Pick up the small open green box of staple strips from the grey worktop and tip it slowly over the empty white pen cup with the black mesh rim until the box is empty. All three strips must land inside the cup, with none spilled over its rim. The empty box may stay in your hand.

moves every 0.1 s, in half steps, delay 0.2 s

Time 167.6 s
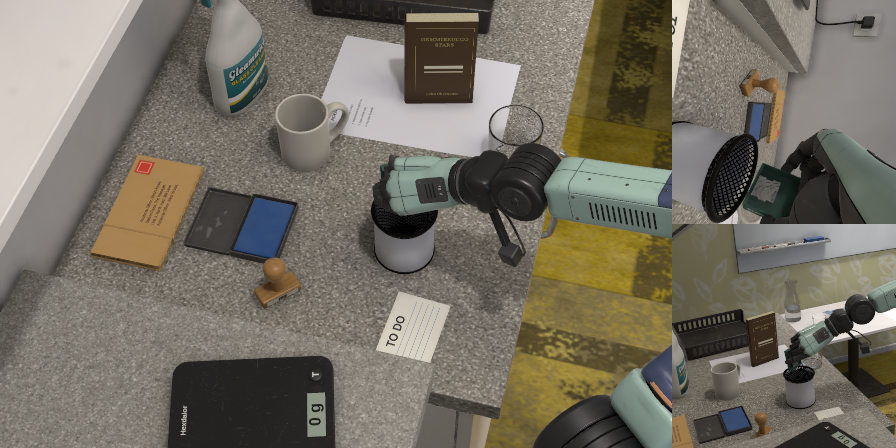C553 R513804499476558578405501470032t516513624i515576625m506545565r490542557l478541552e629738425

R503504492525494509500
R503502494525496509500
R505502493523496509500e492490497
R503502494523498507500e492494501
R503502492521498508500e497500506
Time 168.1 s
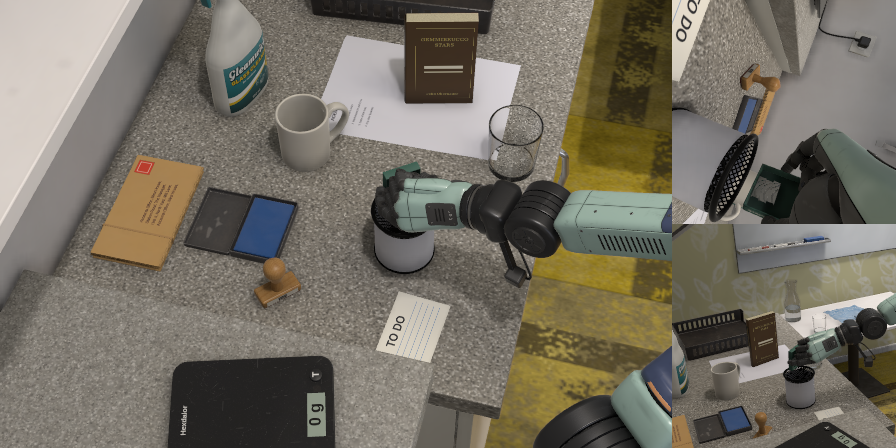C553 R513804497468538587406500465032t515513624i515575625m506545565r490542557l478541552e627735421

R503500492521498508500e499504510
R503502494521496510500e503508512
R503502494523496509500e506514517
R501502494523496509500
R503500494521498508500
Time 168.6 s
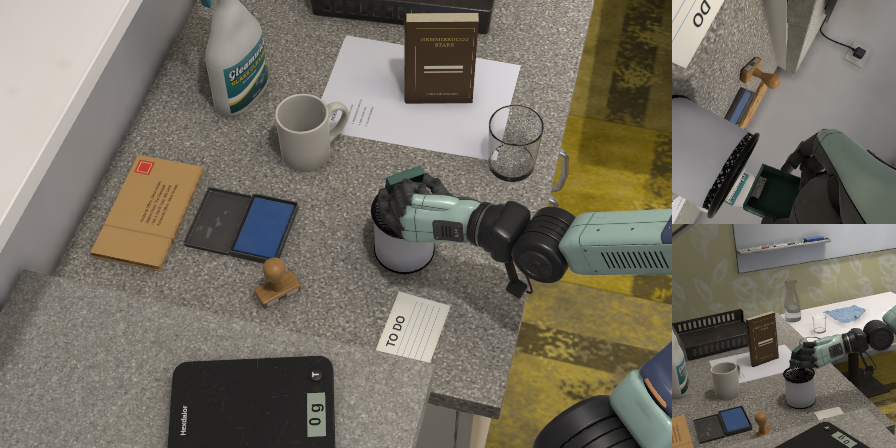C553 R514803496465520591407501464032t515513624i515575625m506545565r490542557l478541552e627735422

R504500496521498508500
R503500494521498508500
R503502494521498510500t501508500
R503502494521498510500
R502502496521498510500
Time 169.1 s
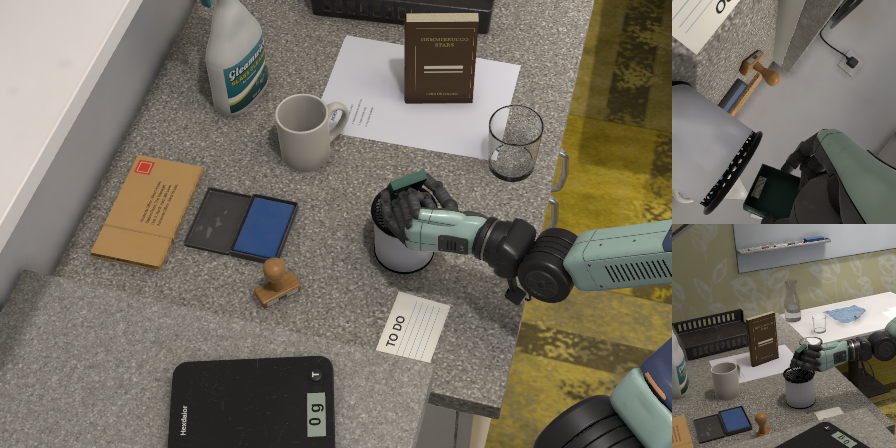C553 R514803495462502592408501462032t515513624i515575625m506545565r490542557l478541552e629739428

R502500496519498508500
R502500498517498508500
R502500498513498507500
R502502500509500505500
R500500498504500502500
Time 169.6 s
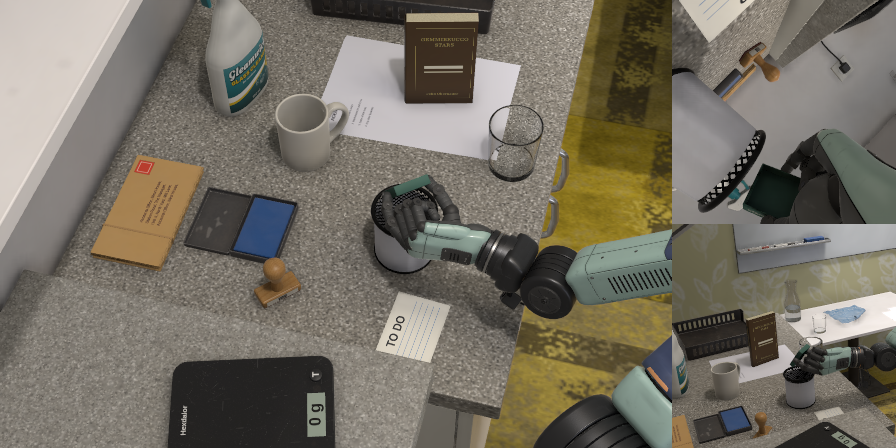C553 R515802493461485591408500460032t515513625i515575625m506545565r490542557l478541552e632748434

hold
hold
hold
R502488502500502500500
R506476503500504500500
